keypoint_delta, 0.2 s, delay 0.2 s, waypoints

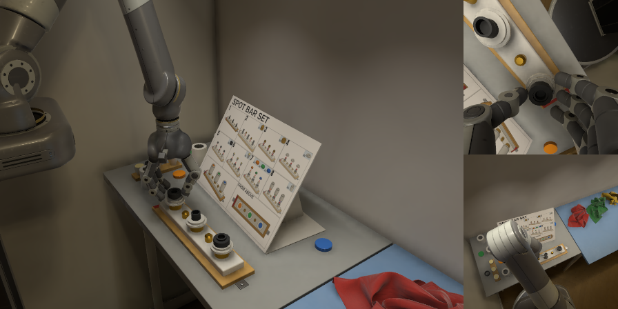R -168 570 946, 0 100 0, -99 0 10, 44, tips 0 -33 176, 30 29 178, 0 35 179, -30 28 178. Camera 664, -1 45 90, 100 2 0

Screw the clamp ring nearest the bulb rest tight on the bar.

R500503500486501556516501446t500497499i500504500m500499499r500506500
